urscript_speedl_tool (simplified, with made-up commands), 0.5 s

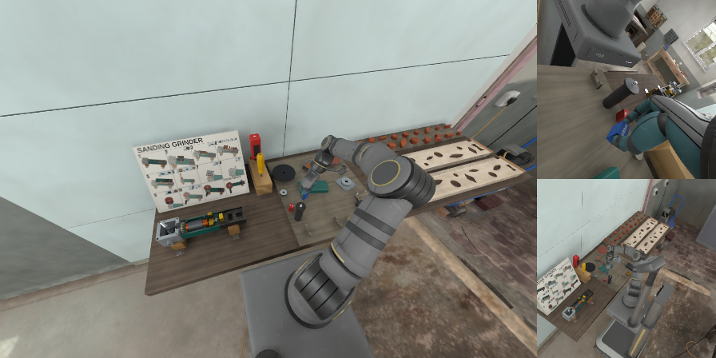R 153 599 433, 0 100 4, -77 2 -64, 10, tips 13 25 104, 13 58 105, 5 37 53. Base. Camera 676, 0 76 65, 100 0 0

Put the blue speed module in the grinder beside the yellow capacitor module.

speedl(in_tool([-0.090, 0.180, -0.061, 0.02, -0.13, -0.65]), a=5)
rq_move(255)
set_thumb([0.000, 0.000, 0.000])
set_index([0.000, 0.000, 0.000])
set_middle([0.000, 0.000, 0.000])
set_base([0.000, 0.000, 0.000])
